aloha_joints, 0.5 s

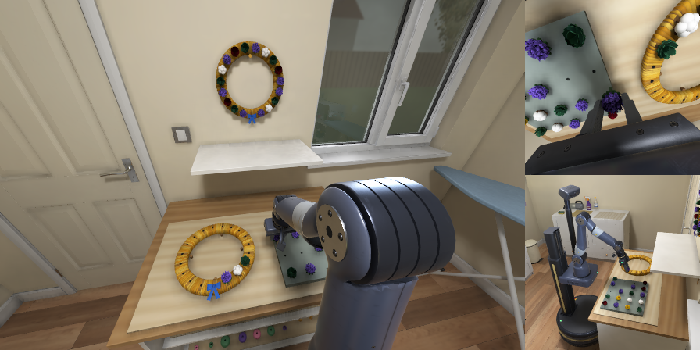R joints 0 18 104 0 39 -1, 487 -3 140, 34 0 -94, -1 100 0, 35. Torso joints 420. Base. Head -10 30. Camera 30 138 691, 85 -15 -50, -17 -98 0
[0.008, 0.306, 1.815, 0.000, 0.678, -0.014, 0.31, 0.420, 0.000, 0.000, 0.000, -0.175, 0.524]

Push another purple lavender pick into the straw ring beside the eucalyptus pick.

[-0.264, 0.390, 1.743, -0.134, 0.679, 0.347, 0.23, 0.420, 0.000, 0.000, 0.000, -0.175, 0.524]
